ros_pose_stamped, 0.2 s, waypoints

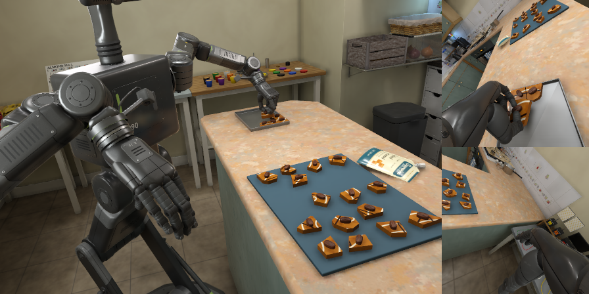R 399 -266 1133, 0 0 -100, 100 0 0, 96, tips 15 -12 123, 21 106 124, 4 106 125, -13 107 122, -28 104 102. L 92 666 951, 0 0 -100, -96 27 0, 3, tips 18 -33 107, 19 -57 108, 7 -45 63, -10 -43 56, -22 -42 51. Base. Camera 773 -568 1458, -56 72 -42, 81 57 -10
right_pose: {position: {x: 0.3992, y: -0.2664, z: 1.1331}, orientation: {x: 0.707, y: 0.707, z: 0.000, w: 0.000}}
right_gripper: {position: 0.0960}
right_thumb: {thumb_x: 0.0149, thumb_y: -0.0120, thumb_z: 0.1231}
right_index: {index_x: 0.0211, index_y: 0.1056, index_z: 0.1242}
right_middle: {middle_x: 0.0039, middle_y: 0.1063, middle_z: 0.1253}
right_ring: {ring_x: -0.0125, ring_y: 0.1067, ring_z: 0.1216}
right_little: {little_x: -0.0282, little_y: 0.1043, little_z: 0.1022}
left_pose: {position: {x: 0.0917, y: 0.6660, z: 0.9506}, orientation: {x: -0.606, y: 0.796, z: 0.000, w: 0.001}}
left_gripper: {position: 0.0029}
left_thumb: {thumb_x: 0.0180, thumb_y: -0.0331, thumb_z: 0.1066}
left_index: {index_x: 0.0190, index_y: -0.0571, index_z: 0.1085}
left_middle: {middle_x: 0.0066, middle_y: -0.0449, middle_z: 0.0629}
left_ring: {ring_x: -0.0100, ring_y: -0.0431, ring_z: 0.0558}
left_little: {little_x: -0.0220, little_y: -0.0421, little_z: 0.0506}
base: {forward: 0.0000, left: 0.0000, turn_left: 0.000}

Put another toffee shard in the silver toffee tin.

right_pose: {position: {x: 0.3997, y: -0.2665, z: 1.1329}, orientation: {x: 0.707, y: 0.707, z: 0.000, w: -0.001}}
left_pose: {position: {x: 0.0938, y: 0.6648, z: 0.9512}, orientation: {x: -0.601, y: 0.799, z: -0.002, w: -0.002}}
left_gripper: {position: 0.0000}
left_thumb: {thumb_x: 0.0188, thumb_y: -0.0396, thumb_z: 0.1024}
left_index: {index_x: 0.0204, index_y: -0.0479, index_z: 0.1031}
left_middle: {middle_x: 0.0066, middle_y: -0.0449, middle_z: 0.0628}
left_ring: {ring_x: -0.0101, ring_y: -0.0433, ring_z: 0.0556}
left_little: {little_x: -0.0210, little_y: -0.0403, little_z: 0.0521}
base: {forward: -0.0003, left: 0.0001, turn_left: 0.000}
